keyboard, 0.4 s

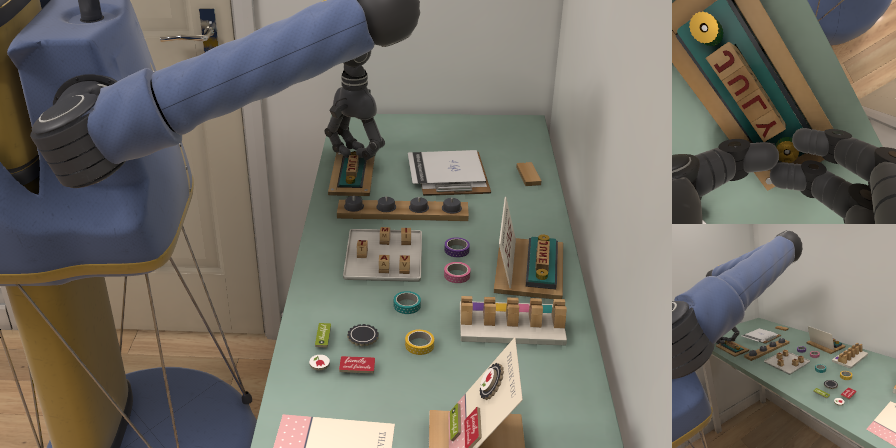R 13 964 1834, -1 100 0, -75 0 66, 2, tips 0 -16 157, 15 17 161, -15 -1 154. Base. Camera 985, -2 53 85, 100 4 0

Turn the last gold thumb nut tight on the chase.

> e5 x2
